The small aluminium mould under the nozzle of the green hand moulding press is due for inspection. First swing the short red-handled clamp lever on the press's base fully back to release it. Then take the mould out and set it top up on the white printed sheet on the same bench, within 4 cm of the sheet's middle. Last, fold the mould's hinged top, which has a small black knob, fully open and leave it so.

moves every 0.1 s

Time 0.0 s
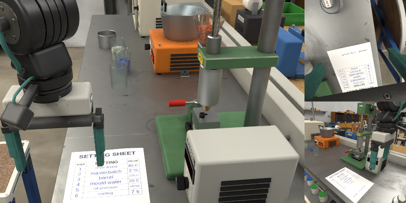C530 R465585346500600500400500492110

hold
R500501505
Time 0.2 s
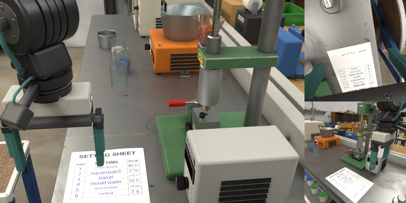C530 R465585346500600500400500492110

R500502512500499501500
R501505526500500500500
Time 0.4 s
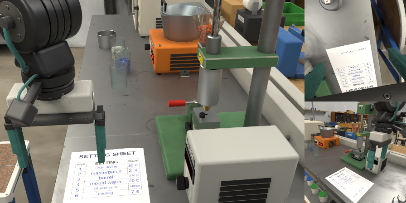C530 R465586350499600500400499491110

R503508541499503499500
R506509554497511496500
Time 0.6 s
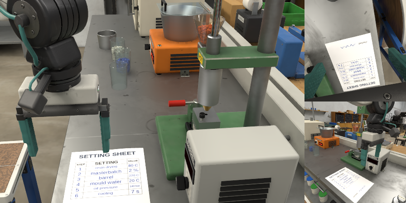C530 R466588361501600499400501495110

R509511561496521492460
R512511564497528488460
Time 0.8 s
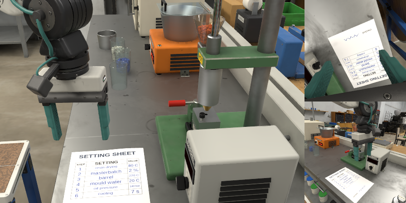C530 R469591374507600494401508514070

R515512564499531485460
R518512564502532483460
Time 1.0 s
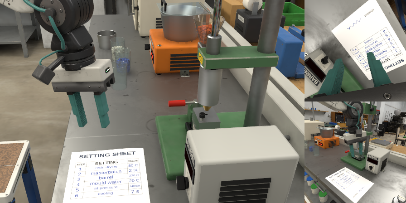C530 R473593388517598490409519537030

R521511564506531481460
R525511564510530481500
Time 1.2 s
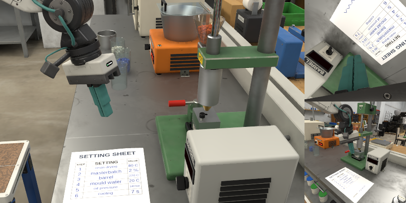C530 R478596402529595489424529557000

R527510563513530481500
R530511563517529482500
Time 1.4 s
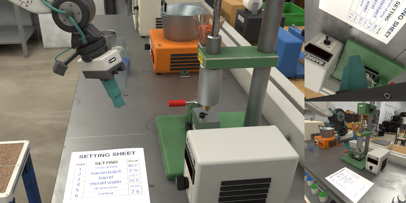C530 R484598416540591491443532576000

R531512561521528483500
R533515557522527486500
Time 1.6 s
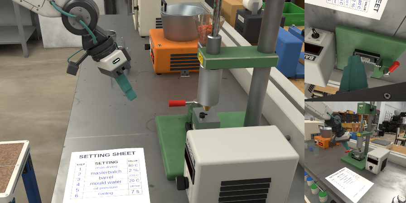C530 R491601429549587495465525590000

R534517553523525488500
R534519545520519491500
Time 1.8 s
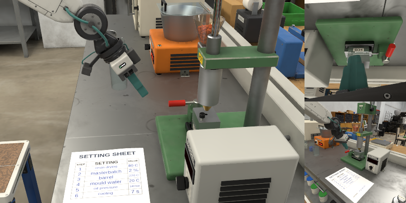C530 R499605440556583499483512598000

R531520536515512495500
R531522527510507498500
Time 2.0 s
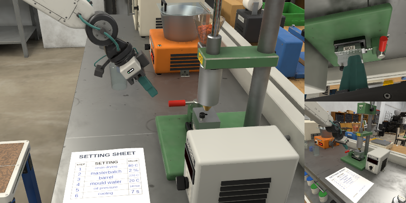C530 R506610447558581503491503600000

R531525520505503500500
R527523514502501501500
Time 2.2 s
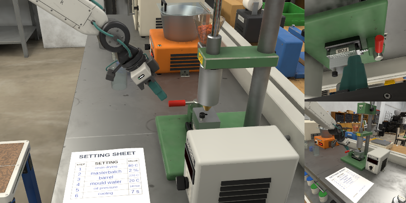C530 R513615451558582504493501600000

R519517507
R511509502
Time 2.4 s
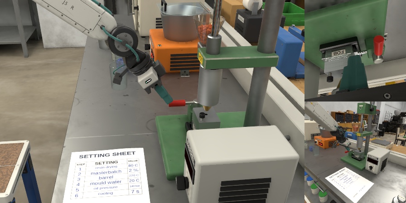C530 R516618452557582504493500600000

hold
hold
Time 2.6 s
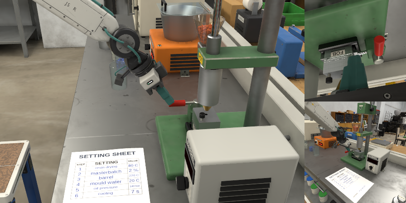C530 R517619452557582504493500600000

hold
hold
R503505502
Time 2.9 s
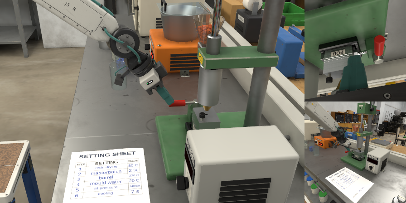C530 R517619452557582504493500600000

R506510505
R509514508
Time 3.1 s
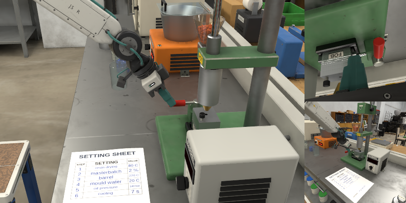C530 R518621453557582504493500600000

R510517509
R510519511
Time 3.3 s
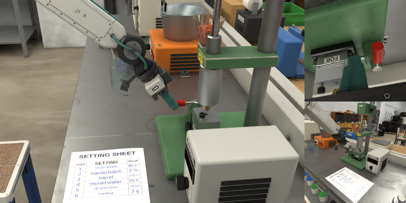C530 R521626455557582504493500600000

R509517514
R505513518
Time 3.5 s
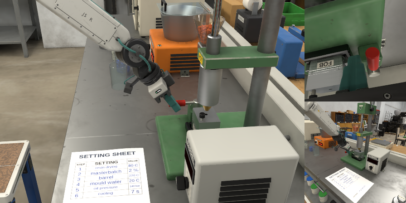C530 R523629458557582504493500600000

R501509521
R499505524
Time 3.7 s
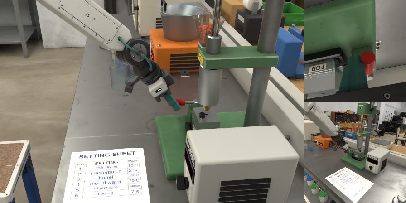C530 R523630462557582504493500600000

R499506526
R502508527
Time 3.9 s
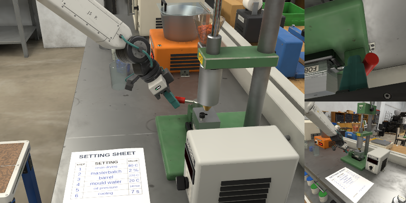C530 R523631467558582503494501600000

R505508528
R509507529
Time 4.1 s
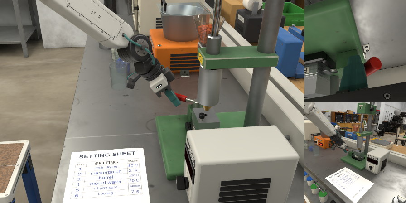C530 R524632472558582503494501600000

R512505529
R515503526
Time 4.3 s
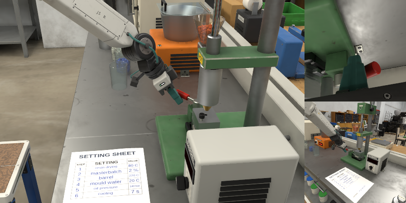C530 R527633477557582503494501600000

R518501522
R519499517
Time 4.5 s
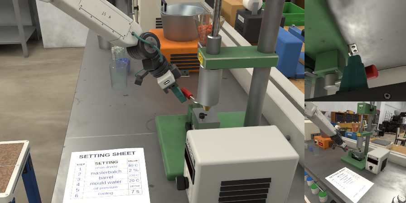C530 R531633480557582503494501600000

R518498514
R516498511
